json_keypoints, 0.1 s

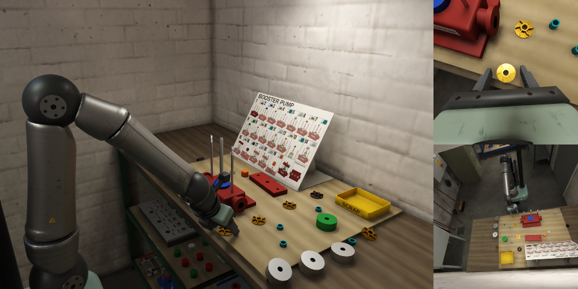R 477 16 28, 53 21 -82, 37 -93 0, 62. Base. Camera 27 -688 597, 48 80 -35, 85 -52 -1
{"arm": {"points": [413.0, -9.7, 126.1, 461.6, 53.8, 27.7, 492.4, -22.4, 28.0]}, "base": [0.0, 0.0, 0.000]}

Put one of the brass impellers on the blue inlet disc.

{"arm": {"points": [412.8, -9.8, 126.0, 465.6, 43.6, 27.7, 488.2, -12.3, 27.9]}}
